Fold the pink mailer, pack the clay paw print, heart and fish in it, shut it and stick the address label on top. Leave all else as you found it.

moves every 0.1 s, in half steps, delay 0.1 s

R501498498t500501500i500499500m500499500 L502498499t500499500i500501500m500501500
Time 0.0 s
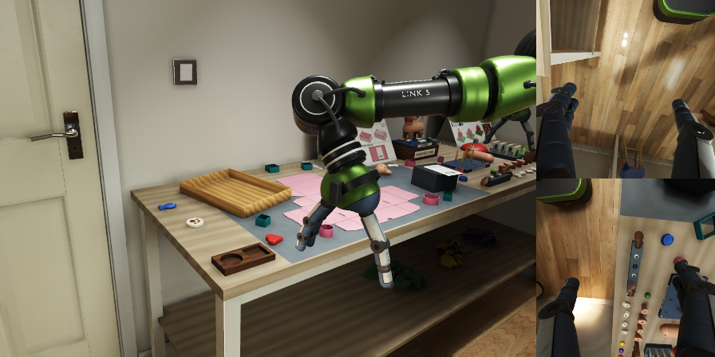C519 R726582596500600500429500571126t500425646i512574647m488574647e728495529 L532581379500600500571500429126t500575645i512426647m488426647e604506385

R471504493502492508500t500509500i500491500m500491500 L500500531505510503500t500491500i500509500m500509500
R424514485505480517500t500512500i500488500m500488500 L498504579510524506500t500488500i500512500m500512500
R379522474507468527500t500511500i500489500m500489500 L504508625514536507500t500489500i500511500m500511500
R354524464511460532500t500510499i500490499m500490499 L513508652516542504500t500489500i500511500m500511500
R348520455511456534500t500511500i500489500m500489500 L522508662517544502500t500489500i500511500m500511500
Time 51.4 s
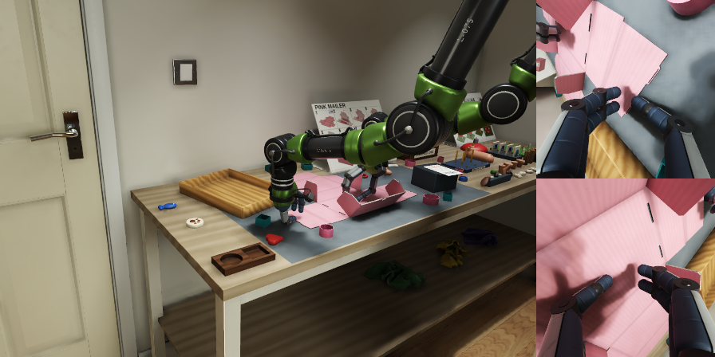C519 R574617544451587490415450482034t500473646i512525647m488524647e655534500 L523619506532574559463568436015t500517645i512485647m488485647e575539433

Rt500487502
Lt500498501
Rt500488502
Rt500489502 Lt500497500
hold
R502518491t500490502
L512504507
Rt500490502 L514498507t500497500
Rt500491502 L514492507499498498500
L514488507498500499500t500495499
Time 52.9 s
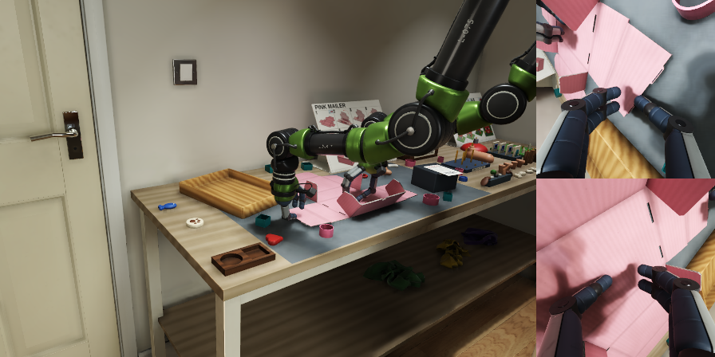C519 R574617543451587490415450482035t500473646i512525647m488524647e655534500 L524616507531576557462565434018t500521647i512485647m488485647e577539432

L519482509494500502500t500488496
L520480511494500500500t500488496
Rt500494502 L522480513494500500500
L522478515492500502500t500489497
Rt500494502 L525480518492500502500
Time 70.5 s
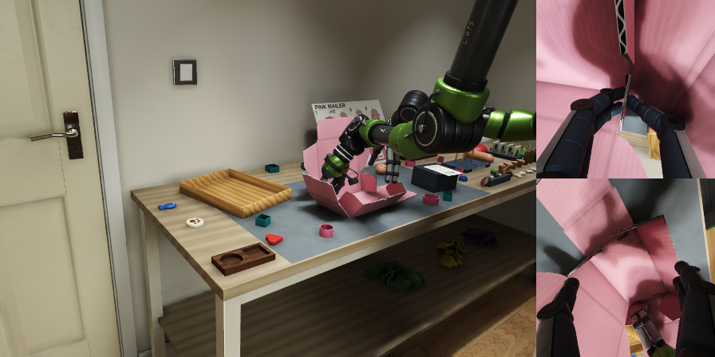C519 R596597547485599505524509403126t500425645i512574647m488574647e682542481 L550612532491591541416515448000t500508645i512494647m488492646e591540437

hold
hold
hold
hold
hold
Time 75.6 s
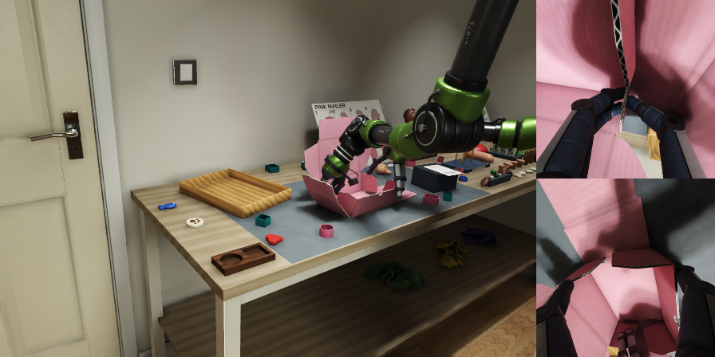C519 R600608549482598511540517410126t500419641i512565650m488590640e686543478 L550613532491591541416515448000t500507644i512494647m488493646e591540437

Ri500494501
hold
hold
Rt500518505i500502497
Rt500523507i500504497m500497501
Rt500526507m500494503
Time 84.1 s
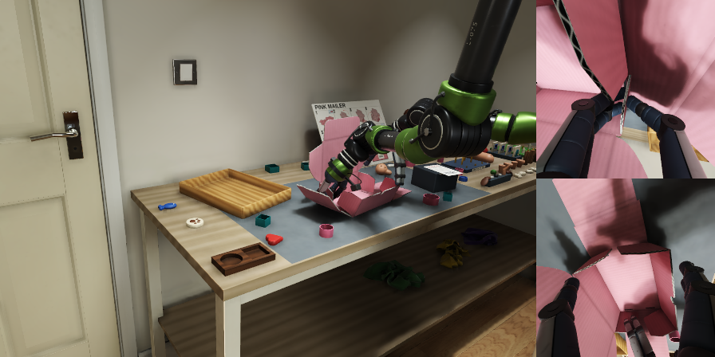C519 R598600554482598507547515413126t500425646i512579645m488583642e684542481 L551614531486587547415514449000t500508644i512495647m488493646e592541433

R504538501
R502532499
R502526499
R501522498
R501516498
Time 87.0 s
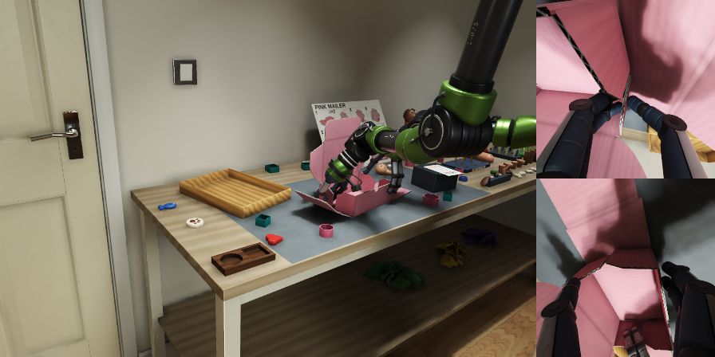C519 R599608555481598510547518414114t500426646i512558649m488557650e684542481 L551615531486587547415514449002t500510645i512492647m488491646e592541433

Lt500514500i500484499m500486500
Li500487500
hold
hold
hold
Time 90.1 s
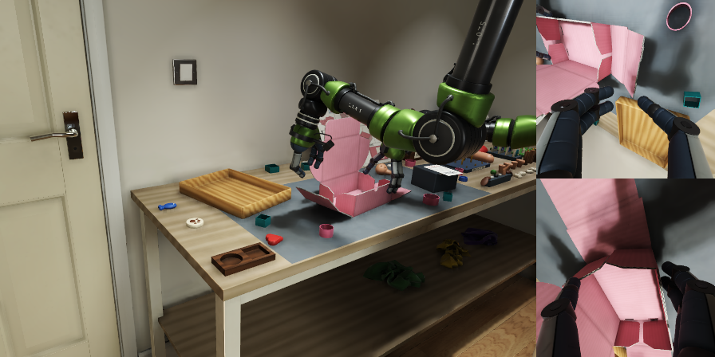C519 R599608555481598510547518414113t500426646i512558649m488556651e684542481 L530584506516588545433543440033t500525646i512475647m488476646e587542426

L489524482503500495500
L479548466505502488500
L469568452508502483500
L468576450511504480500
L475588461520502474500
L485596475528502466500
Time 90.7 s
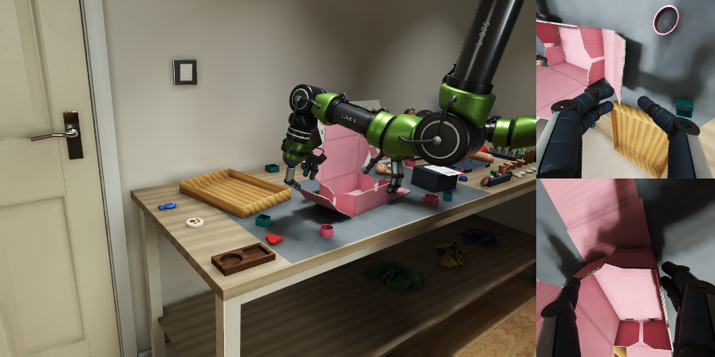C519 R599608555481598510547518414113t500426646i512558649m488556651e684542481 L526593501523585548436550442033t500525646i512475647m488476646e587542424

L501596498532500465500
L521584515531498469500
L540550535524496479500
L558514547518494489500
L566488555513492495500
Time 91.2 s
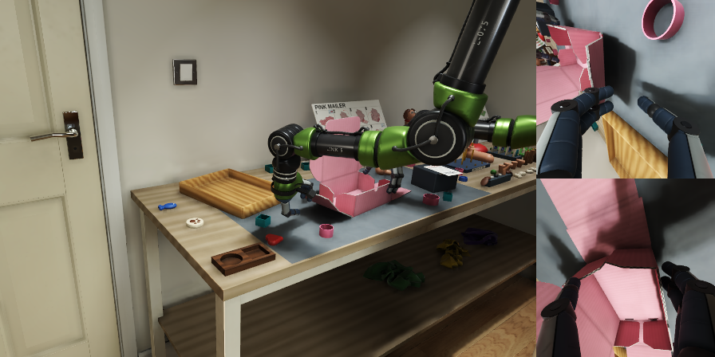C519 R599608555481598510547518414113t500426646i512558649m488556651e684542481 L527609500540568561448572454033t500525646i512475647m488476646e583541425

L571476558512492497500
L572472560510492497500
L572472560510492499500
L566474555507490504500
L561478550507486511500
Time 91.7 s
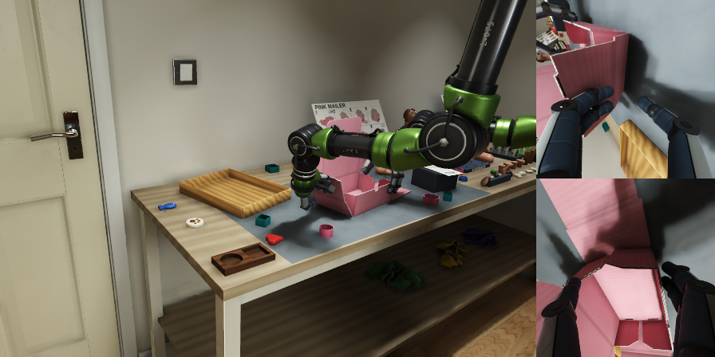C519 R599608555481598510547518414113t500427647i512558649m488557650e684542481 L541606512538561570453578458033t500525646i512475647m488476646e589542422

L558480547504484515500
L557484545503484520500
L560486548495482530500
L563492550486482543500
L552502542474484560500
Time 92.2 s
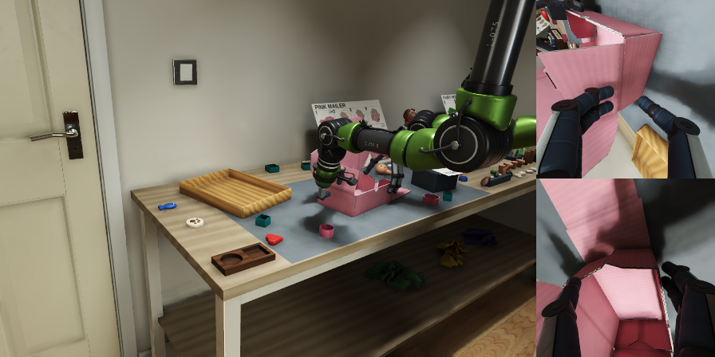C519 R599608555481598510547518414113t500427647i512558649m488557650e684542481 L552603522524563574449573454032t500525646i512477646m488476646e595542418

Ri500495499m500497500 L541516531463488572500
Rt500508503m500495501 L526526522458490575500i500494502
Ri500495500m500494501 L519532516461494570500i500494502
Ri500494499m500495501 L511534510467496556500
Ri500494499 L505538503474498544500i500499501
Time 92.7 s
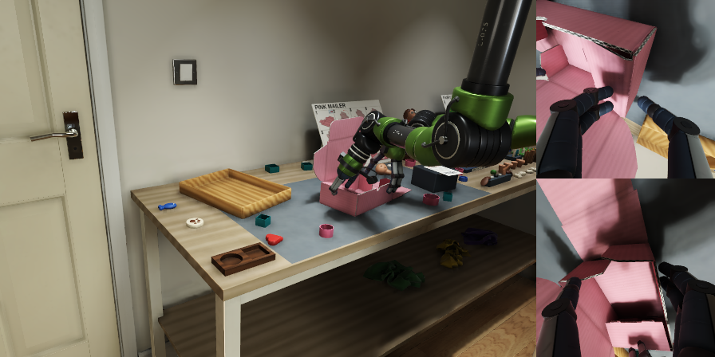C519 R599608555481598510547518414109t500427647i512553649m488555651e684542481 L559606528486580558430534437033t500525646i512474647m488476646e594542423

Rt500507502 L500540500482498527500i500501501
L499542496488498518500i500502500
L499544496494500508500i500504500
L498544494i500505499
L499532496i500506499
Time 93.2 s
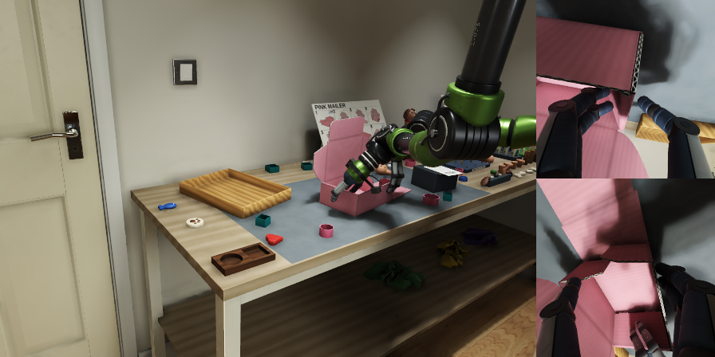C519 R599608555481598510547518414106t500427646i512548648m488554651e684542481 L560613528469582548426511434035t500525646i512471648m488476646e595541430

Li500506499m500500501
hold
L499504496i500506499
hold
Li500507499
Lt500495500i500504499m500506500
L497502495t500494499i500502499
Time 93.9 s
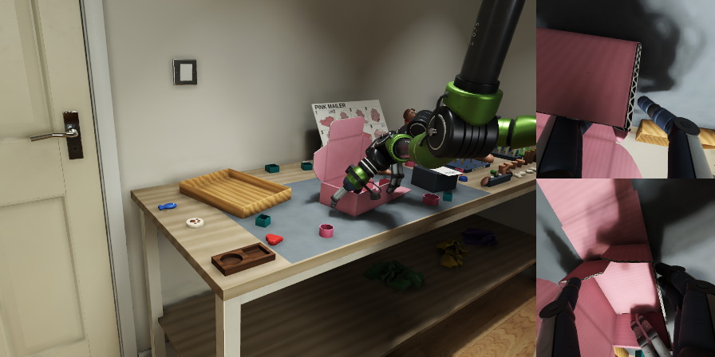C519 R599608555481598509547518414106t500427646i512548648m488554651e684542481 L560617528469582548426511434034t500525646i512473647m488475647e595541431

L494502493m500501499
L494502491t500494500i500501500
L491502490i500501500m500501499
L491502490t500496500i500501499
L491502490t500495500i500502499m500502499
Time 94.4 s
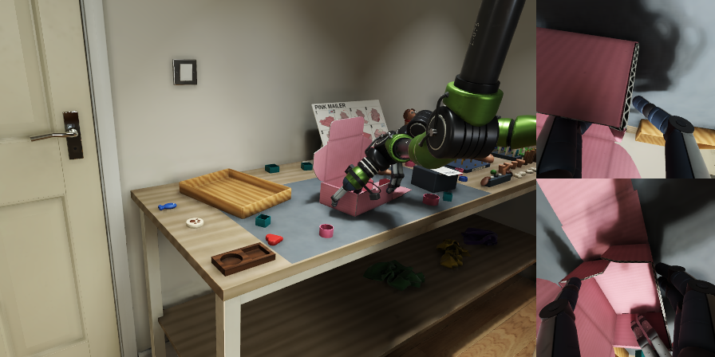C519 R599608555481598509547518414106t500427646i512548648m488553651e684542481 L559617528469582548426511434028t500517646i512471647m488474647e595541431

L491502490t500495500i500502499m500502499
L491502490t500495500i500501500m500502499
L491500490t500495500i500501500m500502499
L493500489t500495500i500501500m500502499
L494500491t500495500i500501499m500502499
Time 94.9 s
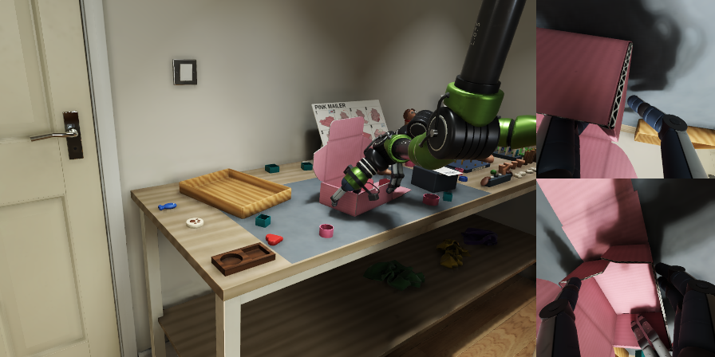C519 R599608555481598509547518414106t500427646i512548648m488553651e684542481 L558617527469582548426511434027t500511645i512465647m488469647e595541430

Lt500498499i500504499m500504499
Lt500492495i500511498m500511497
Lt500485491i500518497m500518496
Lt500481488i500522495m500522494
hold
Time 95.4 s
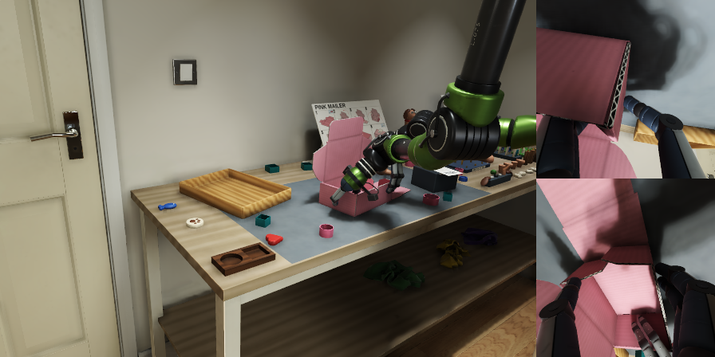C519 R599608555481598510547518414106t500427646i512548647m488553651e684542481 L557617526469582548426511434019t500504643i512466646m488469646e595541430

Lt500483490i500520495m500520495
hold
hold
R503504495
R505498495
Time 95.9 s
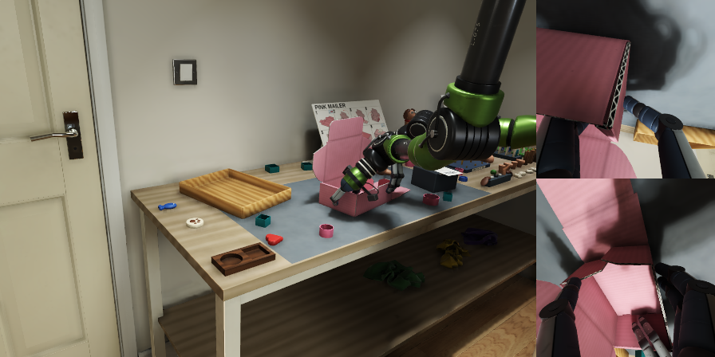C519 R599608555481598509547518414106t500427646i512548647m488553651e684542481 L557617526469582548426511434018t500503643i512467646m488470646e595542429

R507492494
R508482492i500497499m500496500
R510448489m500494500
R507418488497504497500m500494500
R489418497492528492500m500494501
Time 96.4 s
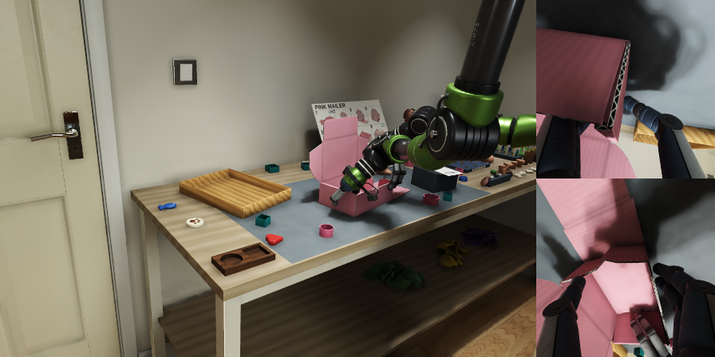C519 R600603554482598508547516413096t500434649i512545647m488549651e685543480 L557617526469582548426511434014t500503643i512471646m488473646e595542429

R468442504484558488500
R449466511478580487500m500498500 Lt500482490i500514497m500517495
R443476513474592488500m500499500
R442480509474594494500
R443484503472594503500
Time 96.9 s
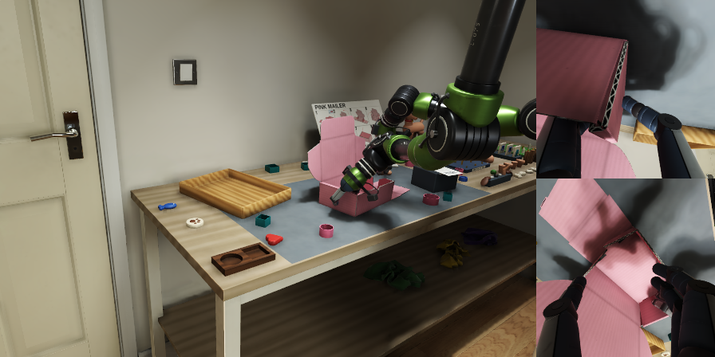C519 R593594555491600501507501400093t500434649i512544647m488544652e673541487 L557617526469582548426511434010t500502642i512474645m488475646e595542429

R436504500465592515500
R426528503458588530500
R416548503453586543500
R414554504455580549500
R434540501467558540500 Li500514497m500517496
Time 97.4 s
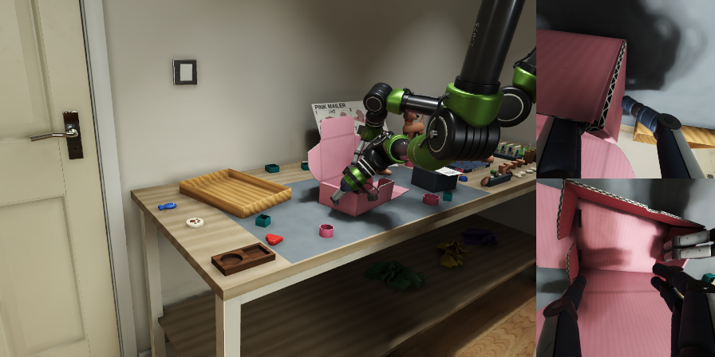C519 R578598555471594485452471417093t500434649i512544647m488544652e657536498 L557617526469582548426511434010t500501642i512474645m488475645e595542429

R463520501481534523500
hold
R498500499
hold
hold
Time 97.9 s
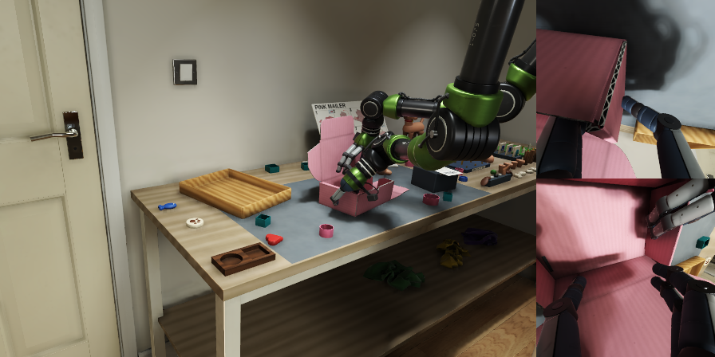C519 R571601555455587482441455433093t500434649i512544647m488544652e655534502 L557617526469582548426511434008t500501642i512475646m488476646e595542429

hold
hold
R502498493500502500500 L499500496500502500500
R503498489500504500500 L498498492500504500500
R507500480502510499500 L496500485500508500500
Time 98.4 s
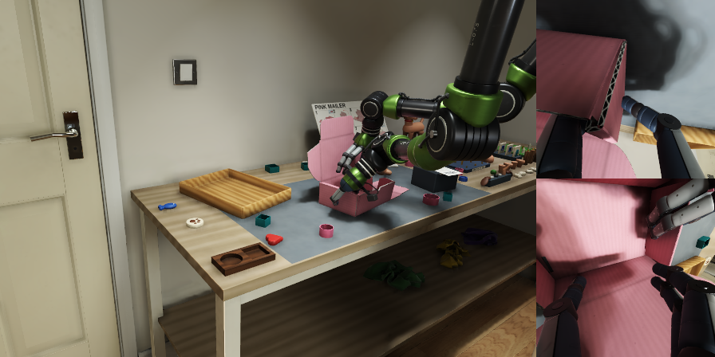C519 R571602555455587482441455433093t500434649i512544647m488544652e655534502 L557617526469582548426511434008t500501642i512476646m488477646e595542429

R507498473502514499500 L492500479500514500500
R508498467500516500500 L491500475498516501500
R509498464500516500500 L491500475498518501500t500483491i500513496m500516495
R507500471500514500500 L494502477501514502500
R507500478500510500500 L494504483501510502500
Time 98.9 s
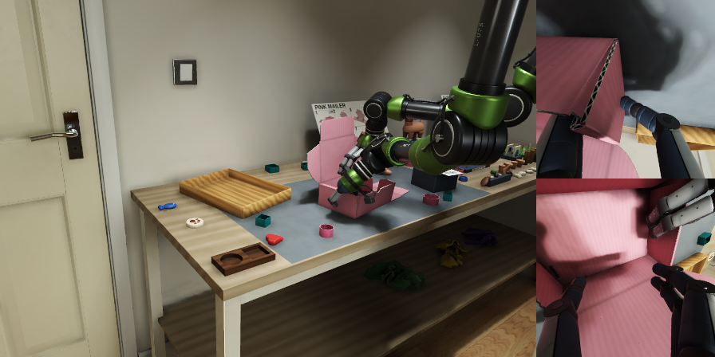C519 R572601550453587487435456438093t500434649i512544647m488544652e658536498 L556617522474583550420511441005t500499642i512476645m488478645e595542423

R504500484 Li500514496m500516495
L498502494500504500500
R501498498500502500500
hold
hold
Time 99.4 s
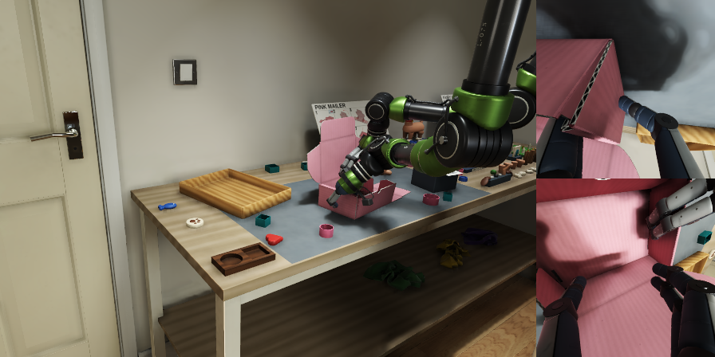C519 R573602548453588488432456441093t500434649i512544647m488544652e659537496 L555618521476582552418511445003t500498642i512476645m488478645e595542420

L501502498
Rt500495496i500511500m500507497
Rt500502499i500512500
Rt500523504i500511500m500507497 Lt500487493m500517495
Rt500526504m500509497
Rt500527503
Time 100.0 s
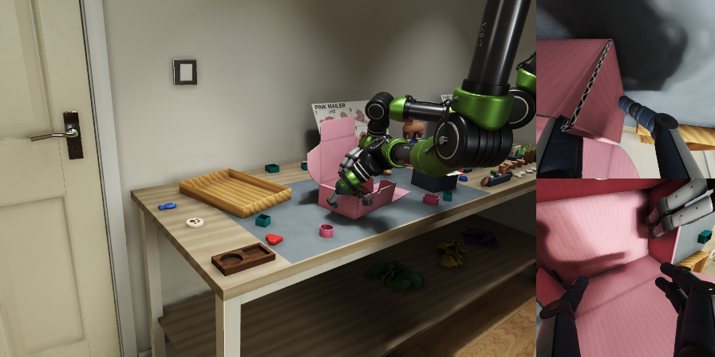C519 R573602548453588489432456441092t500444650i512556647m488551649e659537496 L555618521476582552417511445003t500498642i512476645m488478646e595542420

Rt500526499m500506498
Rt500526497
Rt500526495
Rt500525493
Rt500524491
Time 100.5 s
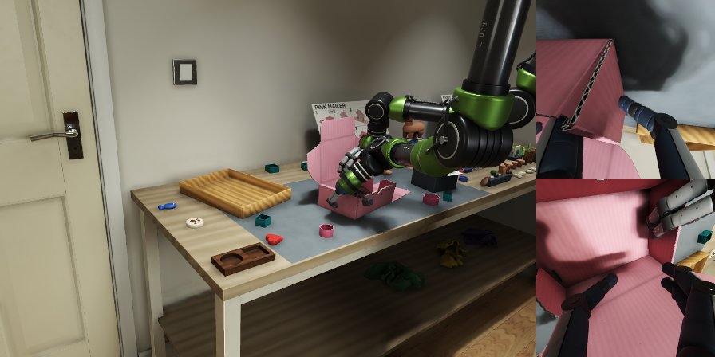C519 R573602548453588489432456441056t500484648i512557647m488557647e659536496 L555617521476582552417511445003t500498642i512476645m488478646e595542420

Rt500523489
Rt500521487
Rt500520485
Rt500517484
Rt500512486
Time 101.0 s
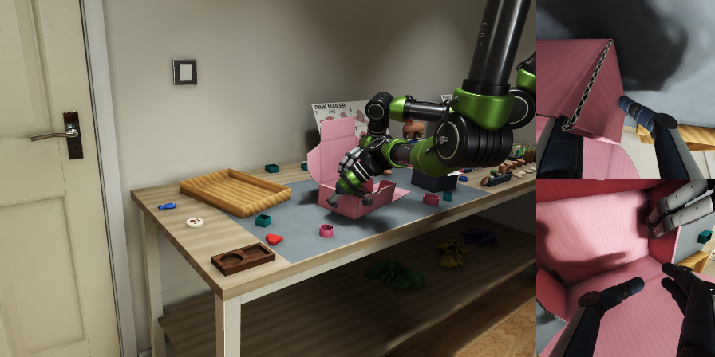C519 R573602548453588489432456441023t500517630i512557647m488558647e659536496 L555617521476582552417511445003t500498642i512476645m488478646e595542420

R497502497501498502500t500507488
R484522494501492502500
R471544491501484502500
R458560488500478500500 Li500515495m500517494
R453566487500476500500 L501502498498500501500
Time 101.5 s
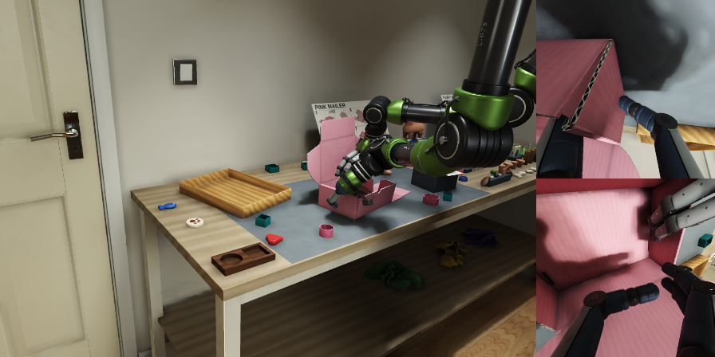C519 R570606547453587486436456438013t500527616i512557647m488558647e657536497 L555617521476582552417511445003t500498642i512476646m488478646e595542420

R463566487500482500500
R476564488
R486560487
R489556488
R488550485
